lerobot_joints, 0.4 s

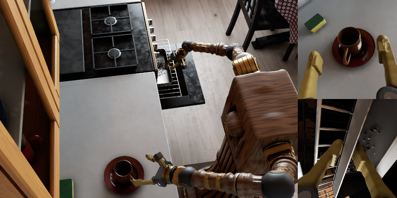R joints 155 129 24 65 -96 -48 -139, 288 -679 624, 50 0 -87, 87 0 50, 18. L joints 154 29 18 115 -41 4 -1, 559 162 1076, 69 -47 -55, -56 -83 0, 100. Torso joints 340. Camera 615 691 2330, -8 -56 -83, -99 14 0
{"right_j1.pos": 154.8, "right_j2.pos": 129.0, "right_j3.pos": 23.9, "right_j4.pos": 65.4, "right_j5.pos": -95.9, "right_j6.pos": -47.6, "right_j7.pos": -139.3, "right_grip.pos": 18, "left_j1.pos": 153.9, "left_j2.pos": 28.6, "left_j3.pos": 18.4, "left_j4.pos": 114.7, "left_j5.pos": -41.5, "left_j6.pos": 3.5, "left_j7.pos": -1.3, "left_grip.pos": 100, "t1.pos": 340.2}

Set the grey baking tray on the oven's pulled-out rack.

{"right_j1.pos": 154.4, "right_j2.pos": 129.3, "right_j3.pos": 24.3, "right_j4.pos": 65.8, "right_j5.pos": -96.0, "right_j6.pos": -47.2, "right_j7.pos": -139.4, "right_grip.pos": 23, "left_j1.pos": 153.9, "left_j2.pos": 28.6, "left_j3.pos": 18.4, "left_j4.pos": 114.7, "left_j5.pos": -41.5, "left_j6.pos": 3.5, "left_j7.pos": -1.3, "left_grip.pos": 100, "t1.pos": 340.2}
